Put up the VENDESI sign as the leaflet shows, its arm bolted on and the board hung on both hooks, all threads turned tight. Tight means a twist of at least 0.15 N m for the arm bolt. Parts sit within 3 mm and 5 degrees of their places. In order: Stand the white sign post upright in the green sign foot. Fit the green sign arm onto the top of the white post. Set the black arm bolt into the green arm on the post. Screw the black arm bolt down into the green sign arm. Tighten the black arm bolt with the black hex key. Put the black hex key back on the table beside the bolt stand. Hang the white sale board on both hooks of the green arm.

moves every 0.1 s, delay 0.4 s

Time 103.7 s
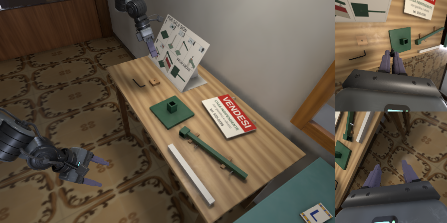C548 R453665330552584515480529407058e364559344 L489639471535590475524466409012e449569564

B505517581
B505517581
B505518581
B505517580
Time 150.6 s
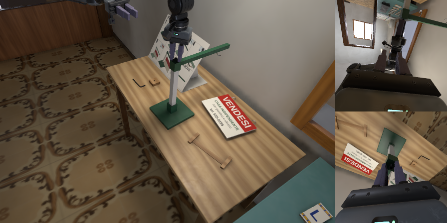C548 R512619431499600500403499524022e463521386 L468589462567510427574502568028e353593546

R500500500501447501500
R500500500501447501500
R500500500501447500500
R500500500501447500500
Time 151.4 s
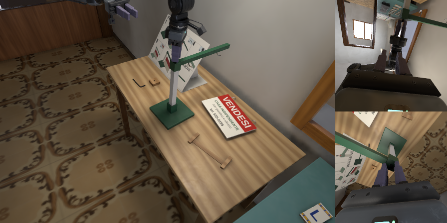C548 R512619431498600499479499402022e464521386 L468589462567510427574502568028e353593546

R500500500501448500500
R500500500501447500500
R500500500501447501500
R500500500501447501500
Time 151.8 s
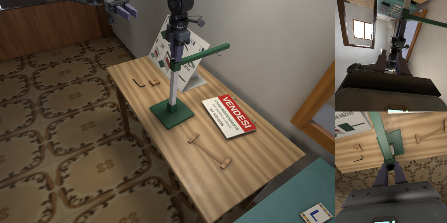C548 R512619431498600499556500417022e464521386 L468589462567510427574502568028e353593546

R500500500501450500478
R500500500501462500500
R500500500500476500500
R500500500500488500500
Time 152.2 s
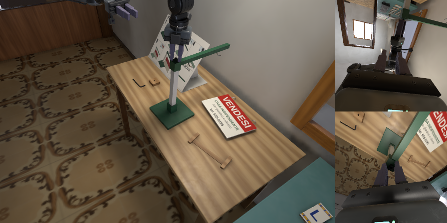C548 R512619431498600499599502483022e464521386 L468589462567510427574502568028e353593546

R500501500
hold
hold
hold
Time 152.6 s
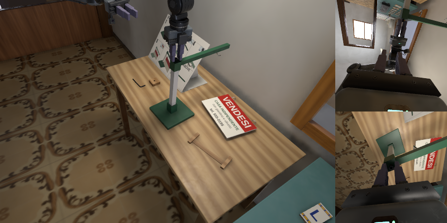C548 R512619431499600499592502540016e464521386 L468589462567510427574502568028e353593546

hold
R500501500500523500500
R500501500499545500500
R500501500499553500500
R500501500499554499500
R500500500499553499500
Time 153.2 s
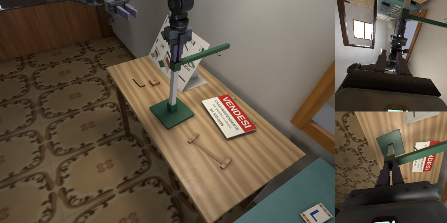C548 R512619431498600499590502543012e464520386 L468589462567510427574502568028e353593546

R500500500499553500500
R500500500499553500500
R500500500499553499500
R500500500499553499500
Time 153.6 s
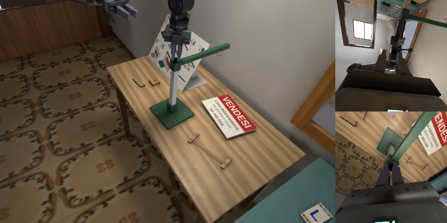C548 R512619431498600499596501471012e464521386 L468589462567510427574502568028e353593546

R500500500499553500500
R500500500499553500500
R500500500499554500500e501497500
R500500500499554499500
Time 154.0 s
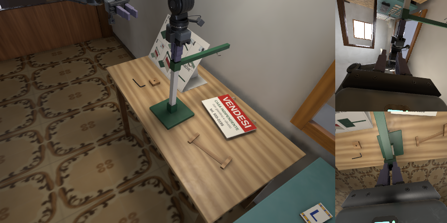C548 R512619431498600499546500411012e463521386 L468589462567510427574502568028e353593546

R500500500499553499500
R500500500499553500500
R500500500499553500500
R500500500499553500500
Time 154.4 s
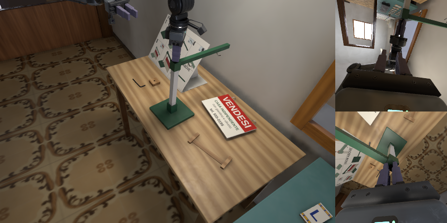C548 R512619431498600500467499406012e464521386 L468589462567510427574502568028e353593546

R500500500499553500500
R500500500499553500500
R500500500499553500500
R500500500499553500500
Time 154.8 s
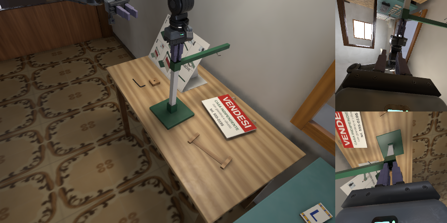C548 R512619431499600499409498459012e464520386 L468589462567510427574502568028e353593546

R500500500499553500500
R500500500499554500500
R500500500499554500500
R500500500499553499500
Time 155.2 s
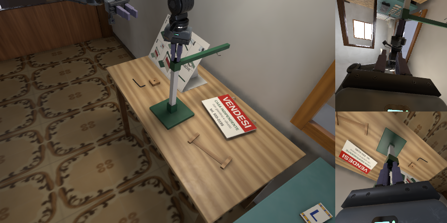C548 R512619431498600499407499537012e464521386 L468589462567510427574502568028e353593546

R500500500499553499500
R500500500499553500500
R500500500499551500510
R500500500499539499500
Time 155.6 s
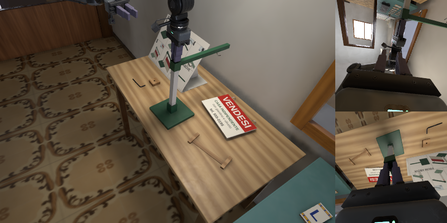C548 R512619431498600499463500593012e464521386 L468589462567510427574502568028e353593546

R500500500499524500500
R500499500500511500500
hold
hold
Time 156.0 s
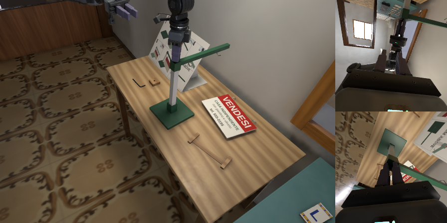C548 R512619431498600499540501591012e463521386 L468589462567510427574502568028e353593546

R500501500500500500500
hold
hold
hold
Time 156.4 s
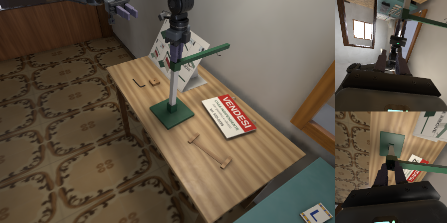C548 R512619431498600499560501580022e463521386 L468589462567510427574502568028e353593546

R500500500500478500500
R500500500501455500500
R500500500501448501500
R500499500501448501500
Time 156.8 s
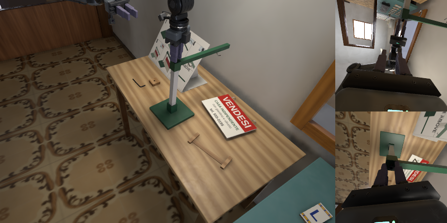C548 R512619431498600499560502580022e463521386 L468589462567510427574502568028e353593546

R501500501501447500500
R500500500501447500500
R500500500501447501500
R500500500501447501500
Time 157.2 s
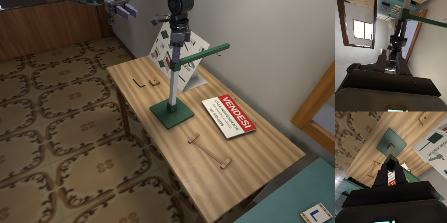C548 R512619431498600499501501600022e463521386 L468589462567510427574502568028e353593546

R500500500501447500500
R500500500501448500500
R500500500501448500500
R500500500501447500500
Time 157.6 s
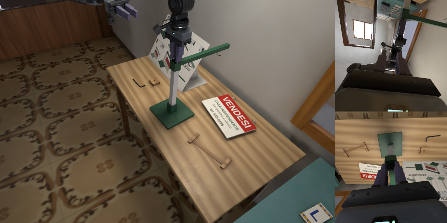C548 R512619431498600500429499570022e464521386 L468589462567510427574502568028e353593546

R500500500501447500500
R500500500501448500500
R500500500501448500500
R500500500500447500500
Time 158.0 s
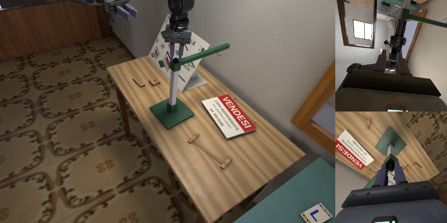C548 R512619431498600500400498498022e464521386 L468589462567510427574502568028e353593546

R500500500500447501500
R500500500501447501500
R500500500501447500500
R500500500501448500500
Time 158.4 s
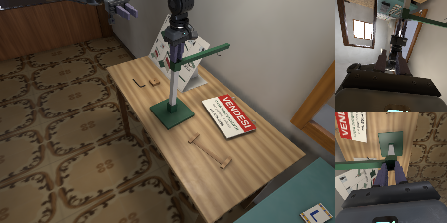C548 R512619431499600500432499427022e463521386 L468589462567510427574502568028e353593546

R500500500501448501500
R500500500501447501500
R500500500501447500500
R500500500501447500500
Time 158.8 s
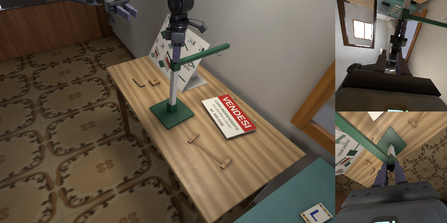C548 R512619431498600499505499400022e464521386 L468589462567510427574502568028e353593546

R500500500501447501500
R500500500501448501500
R500500500501448500500
R500500500501449500478
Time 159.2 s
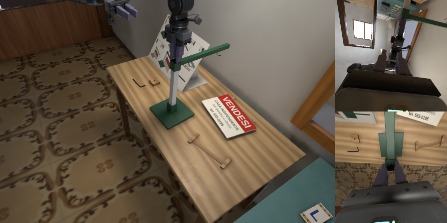C548 R512619431499600499575501434022e464521386 L468589462567510427574502568028e353593546

R500500500501462501500
R500501500501476501500
R500501500500488500500
hold
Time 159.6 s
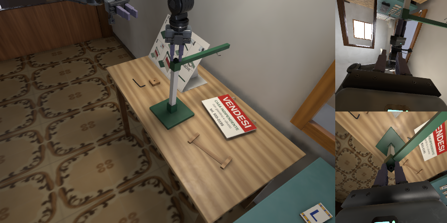C548 R512619431499600499600501508022e464521386 L468589462567510427574502568028e353593546

hold
hold
hold
R500500500500522500500
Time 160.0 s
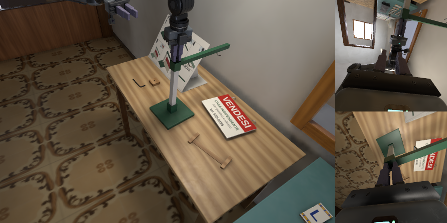C548 R512620431498600499592502539012e464521386 L468589462567510427574502568028e353593546

R500500500499544499500
R500500500499552499500
R500500500499552500500
R500500500499552500500
R500500500499552499500
R500500500499552499500
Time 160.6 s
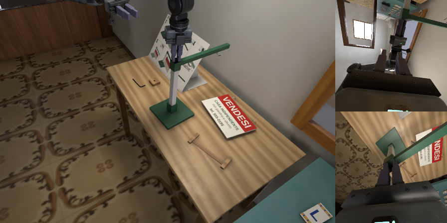C548 R512620431498600499600502507012e464521386 L468589462567510427574502568028e353593546

R500500500499552500500
R500500500499552500500
R500500500499552499500
R500499500499553499500
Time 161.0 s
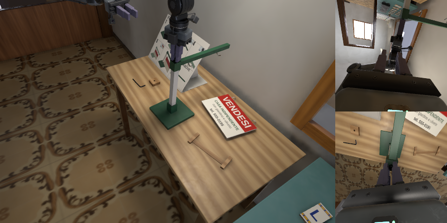C548 R512620431498600499575501434012e464521386 L468589462567510427574502568028e353593546

R500499500499553500500
R501499500499552500500
R501499500499552500500
R500499500499552500500
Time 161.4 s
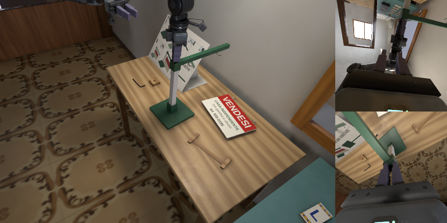C548 R512620431498600499506499400012e464521386 L468589462567510427574502568028e353593546

R500499500499552499500
R500499500499552499500
R501499500499552500500
R501499500499552500500e502498501
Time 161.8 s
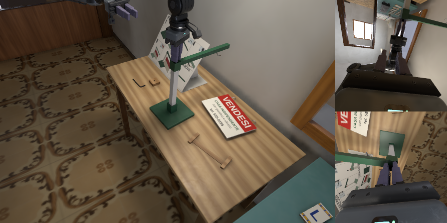C548 R512620431498600500433498426012e463522386 L468589462567510427574502568028e353593546

R500499500499553500500
R500499500499553500500
R500499500499552500500
R501499500499552500500
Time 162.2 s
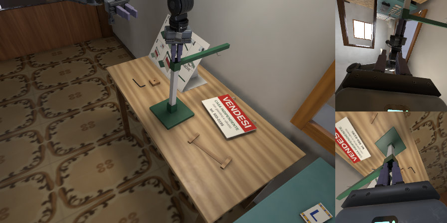C548 R512620431498600499400498496012e463522386 L468589462567510427574502568028e353593546

R501499500499552499500
R501499500499552499500
R500499500499552500500
R500499500499553500500
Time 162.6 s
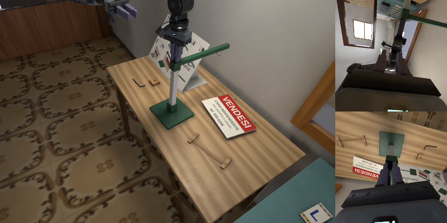C548 R512620431498600499427499569012e464521386 L468589462567510427574502568028e353593546

R501499500499550499510
R501499500499538499500
R500499500500524500500
R500499500500512500500
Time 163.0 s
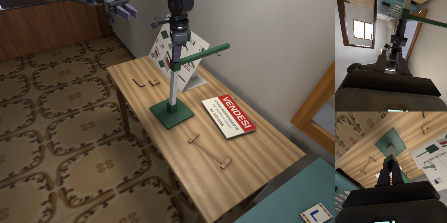C548 R512620431498600499498501600012e464521386 L468589462567510427574502568028e353593546

hold
hold
hold
hold
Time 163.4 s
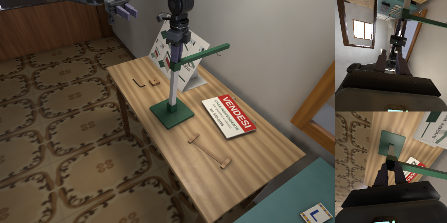C548 R512620431498600499553501585022e464521386 L468589462567510427574502568028e353593546

hold
R500500500500478500500
R500500500501455500500
R500500500501448501500
R500500499501448501500
R500500500501447500500
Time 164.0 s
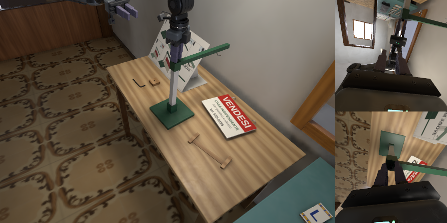C548 R512620431498600499556501583022e464521386 L468589462567510427574502568028e353593546

R500500500501447500500
R500500500501448500500
R500500500501448501500
R500500500500447501500
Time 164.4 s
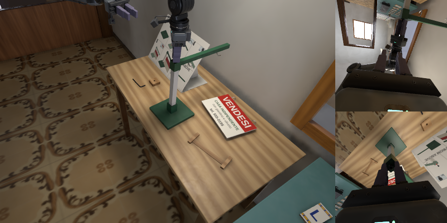C548 R512620431498600499486500599022e464521386 L468589462567510427574502568028e353593546

R500500500501447500500
R500500500501448500500
R500500499501448500500
R500500500501447501500
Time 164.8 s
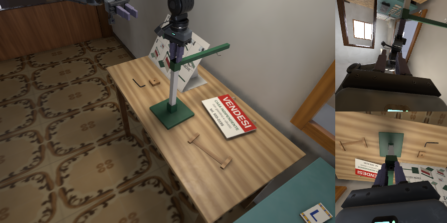C548 R512620431498600500419499559022e464521386 L468589462567510427574502568028e353593546

R500500500501447501500
R500500501501448500500
R500500500501448500500
R500500500501447500500
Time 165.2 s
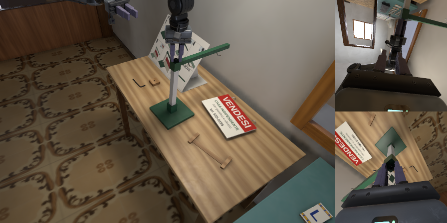C548 R512620431498600500401498484022e464521386 L468589462567510427574502568028e353593546

R500500500501447500500
R500500500501448500500
R500500500501448501500
R500500500501448501500
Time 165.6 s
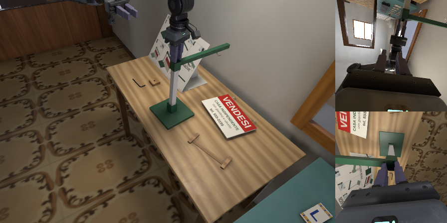C548 R512620431498600499443498418022e464521386 L468589462567510427574502568028e353593546

R500500500501447500500
R500500500501447500500
R500500500501448500500
R500500500501448500500
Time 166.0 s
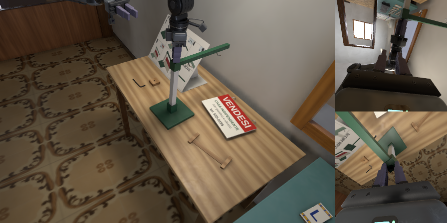C548 R512620431498600499519500402022e464521386 L468589462567510427574502568028e353593546

R500499500501447501500
R500499500501447501500
R500500500501450500478
R500501500501462500500
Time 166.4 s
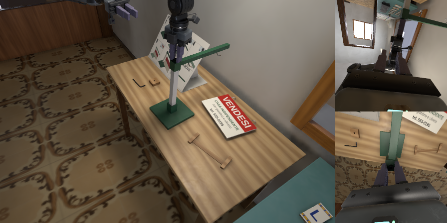C548 R512620431498600499584501445022e464521386 L468589462567510427574502568028e353593546

R500502499500476500500
R500501500500489500500
hold
R500500500
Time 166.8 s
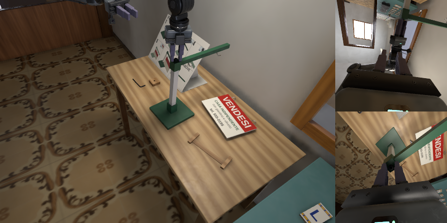C548 R512620431499600500598502521022e464520386 L468589462567510427574502568028e353593546

R500500500500500500500
hold
hold
R500500500500522500500
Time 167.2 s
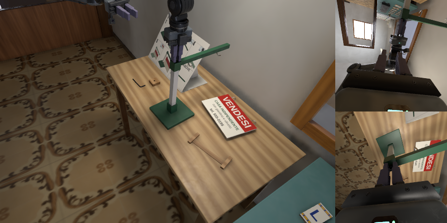C548 R512620431499600499591502542012e464521386 L468589462567510427574502568028e353593546

R500500500499544500500
R500500500499551500500
R500500500499552500500
R500500500499552500500
R500500500499552499500
R500500500499552499500
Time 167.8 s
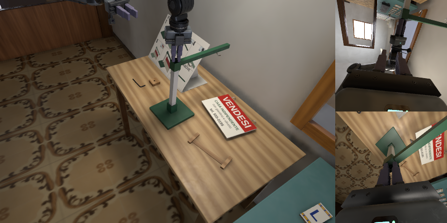C548 R512620431498600499600502501012e464521386 L468589462567510427574502568028e353593546

R501500500499553500500
R501500500499553500500
R500500500499552499500
R500500500499552499500
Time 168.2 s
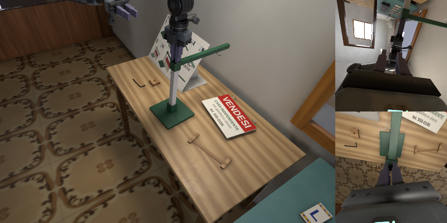C548 R512620431498600499571501429012e464521386 L468589462567510427574502568028e353593546

R500500500499552500500
R500500500499552500500
R500500500499552500500
R500500500499552500500
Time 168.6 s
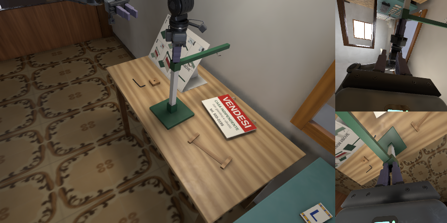C548 R512620431498600499499499400012e464521386 L468589462567510427574502568028e353593546

R500500500499552500500
R500499500499552500500
R500499500498552500500
R500499500498553500500
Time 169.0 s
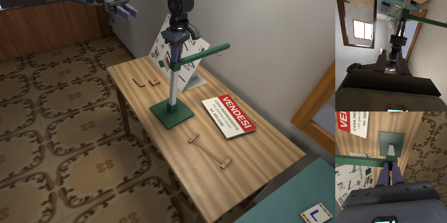C548 R512620431498600500428499431012e463521386 L468589462567510427574502568028e353593546

R500499500499553499500
R500499500499552499500
R501499500499552500500
R501499500499552500500
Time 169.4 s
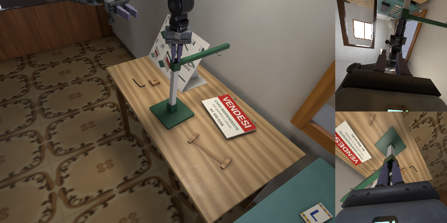C548 R512620431498600499400498503012e463522386 L468589462567510427574502568028e353593546

R500499499499552500500e501496500
R500499499499552499500
R500499500499552499500
R500499500499552500500
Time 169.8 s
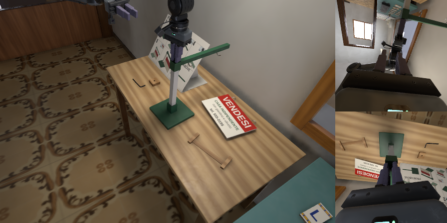C548 R512620431498600499432499573012e463522386 L468589462567510427574502568028e353593546

R500499500499550500510
R500499500500538500500
R500499500500524499500
R500499500500512500500
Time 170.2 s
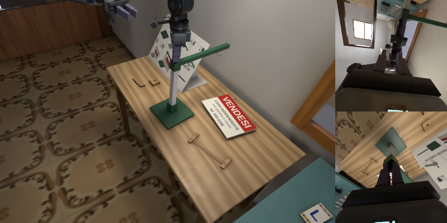C548 R512620431498600499504501600012e464521386 L468589462567510427574502568028e353593546

hold
R500500500500500500500
hold
hold
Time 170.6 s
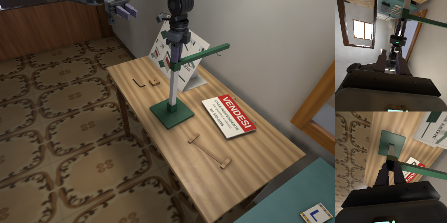C548 R512620431499600499552501586022e463521386 L468589462567510427574502568028e353593546

hold
R500501500500478500500
R500500500501456500500
R500500500501449501500
R500500500501448501500
R500500500501448500500
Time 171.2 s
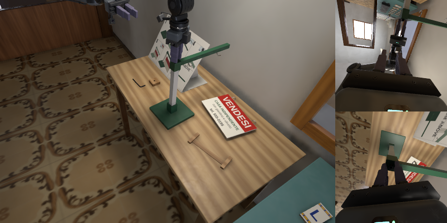C548 R512620431498600499549501587022e463521386 L468589462567510427574502568028e353593546

R500500500501448500500
R500500500501447500500
R500500500501447500500
R500500500500448500500
